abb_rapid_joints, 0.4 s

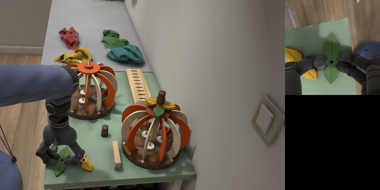R joints 96 68 -123 124 -65 -13 -23, 535 -427 3, 1 1 -100, -97 25 -1, 25, tips 0 -26 159, 15 22 160, -15 21 160. Torso joints 694. Base. Camera 580 -1170 830, 23 79 -57, 97 -19 13
MoveAbsJ [95.8,68.0,-122.9,123.5,-65.0,-13.4,-23.3], vmax, fine, tool0;
g_MoveTo 25.2;
Set_thumb [0.0,-26.0,159.0];
Set_index [15.2,22.2,160.2];
Set_middle [-15.2,21.0,160.4];
Set_torso [693.7];
Set_base [0.0,0.0,0.0];

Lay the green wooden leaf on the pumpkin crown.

MoveAbsJ [95.7,68.0,-122.9,123.5,-64.9,-13.5,-23.3], vmax, fine, tool0;
g_MoveTo 8.1;
Set_thumb [0.0,-18.2,155.1];
Set_index [15.2,16.4,157.7];
Set_middle [-15.2,14.5,157.4];
